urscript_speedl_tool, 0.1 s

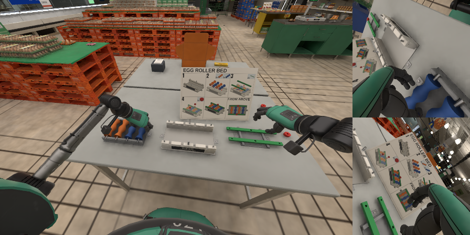R 354 370 317, 13 91 39, -41 -31 86, 46, tips 15 16 125, 23 77 125, 6 77 125, -10 40 66, -21 39 60. L -190 480 393, -20 91 37, -96 -26 12, 48, tips 15 -15 124, 24 -79 125, 6 -78 125, -10 -40 66, -21 -39 60. Base. Camera 540, -1 72 70, 100 1 0

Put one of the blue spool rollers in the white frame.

speedl(in_tool([0.000, 0.000, 0.000, 0.00, 0.00, 0.00]), a=5) # right
rq_move(132) # right
set_thumb([0.000, 0.000, 0.000]) # right
set_index([0.000, 0.000, 0.000]) # right
set_middle([0.000, 0.000, 0.000]) # right
set_ring([0.000, 0.000, 0.000]) # right
set_little([0.000, 0.000, 0.000]) # right
speedl(in_tool([0.015, -0.016, 0.049, 0.00, 0.00, 0.00]), a=5) # left
rq_move(127) # left
set_thumb([0.000, 0.000, 0.000]) # left
set_index([0.000, 0.000, 0.000]) # left
set_middle([0.000, 0.000, 0.000]) # left
set_ring([0.000, 0.000, 0.000]) # left
set_little([0.000, 0.000, 0.000]) # left
set_base([0.000, 0.000, 0.00])
